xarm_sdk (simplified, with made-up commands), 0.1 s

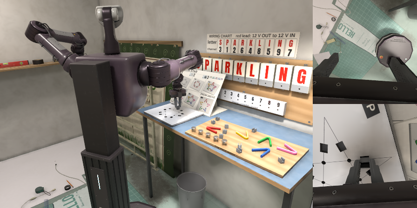R 584 -142 42, 0 0 -100, 66 -75 0, 19. L 327 462 271, 0 0 -100, 0 -100 0, 110. Base. Camera -777 -601 571, 86 40 -33, 40 -91 -5
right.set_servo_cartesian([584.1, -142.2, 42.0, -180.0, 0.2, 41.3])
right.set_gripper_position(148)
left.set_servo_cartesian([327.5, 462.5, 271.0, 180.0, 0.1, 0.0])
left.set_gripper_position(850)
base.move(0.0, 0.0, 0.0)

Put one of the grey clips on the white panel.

right.set_servo_cartesian([584.6, -141.8, 35.2, -180.0, 0.2, 41.3])
right.set_gripper_position(0)
left.set_servo_cartesian([327.3, 462.4, 271.1, 180.0, 0.2, 0.0])
base.move(-0.1, -0.1, 0.0)
